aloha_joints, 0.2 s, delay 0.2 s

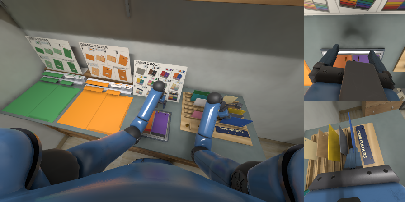R joints 16 13 110 -49 -108 -118, 439 -488 118, -13 -71 -69, -98 18 0, 1. L joints -27 29 87 -2 -112 6, 551 -18 63, 8 -1 -100, -36 -93 -2, 94. Torso joints 655. Base. Camera 103 4 731, 58 3 -81, 6 -100 0
[-0.473, 0.502, 1.525, -0.029, -1.951, 0.097, 1.00, 0.287, 0.222, 1.919, -0.851, -1.885, -2.064, 0.01, 0.655, 0.000, 0.000, 0.000]

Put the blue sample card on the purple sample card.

[-0.473, 0.502, 1.525, -0.029, -1.951, 0.097, 1.00, 0.219, 0.223, 2.208, -0.865, -1.916, -2.118, 0.00, 0.655, 0.000, 0.000, 0.001]
